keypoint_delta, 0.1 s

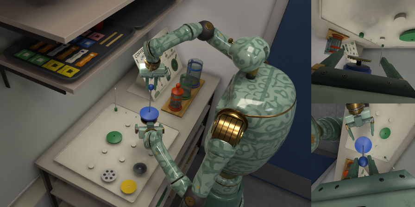R 31 815 1033, 1 100 1, -99 1 -10, 25. L 30 1032 986, -9 48 87, -100 -1 -10, 110. Base. Camera 1165, 4 66 75, 100 -6 0

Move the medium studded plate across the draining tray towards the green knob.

R506495510491501499511501501 L478501468501515492501516490 B500500500
